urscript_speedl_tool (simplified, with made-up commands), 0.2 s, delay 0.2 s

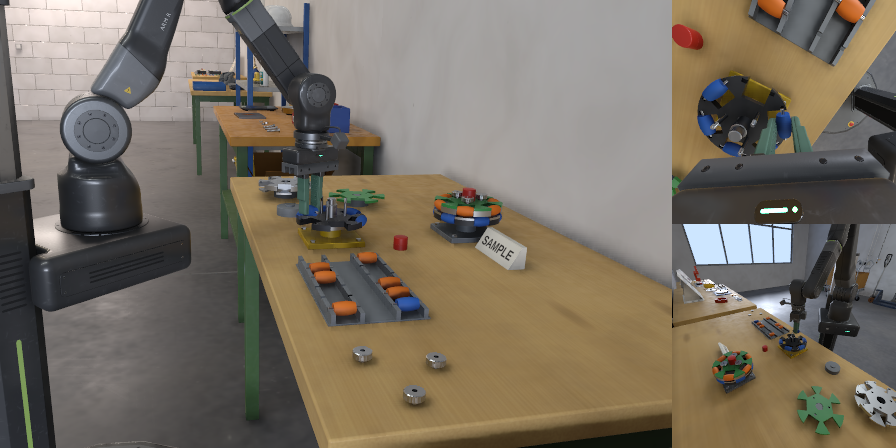R -43 304 1200, 0 100 -1, -71 -1 -71, 21. Base. Camera 388, 1 27 96, 100 -3 0

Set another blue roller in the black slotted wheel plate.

speedl(in_tool([0.000, 0.000, 0.000, 0.00, 0.00, 0.00]), a=5)
rq_move(219)
set_base([0.000, 0.000, 0.00])
